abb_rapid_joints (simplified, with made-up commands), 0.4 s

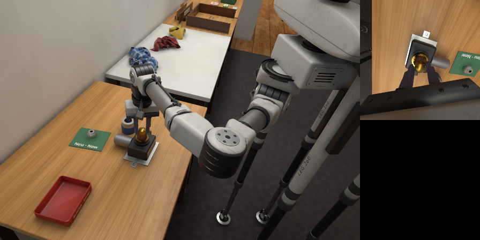R joints -53 95 87 120 -96 -90 -165, 658 -56 116, 0 0 -100, 99 14 0, 30. Torso joints 622. Base. Camera 661 617 718, -16 -76 -63, -99 12 10
MoveAbsJ [-52.5,94.7,86.9,119.7,-95.6,-90.2,-165.4], v10, fine, tool0;
g_MoveTo 29.7;
Set_torso [621.7];
Set_base [0.0,0.0,0.0];

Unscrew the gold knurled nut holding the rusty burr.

MoveAbsJ [-52.4,94.8,86.9,119.7,-95.6,-90.2,-168.9], v10, fine, tool0;
g_MoveTo 39.3;
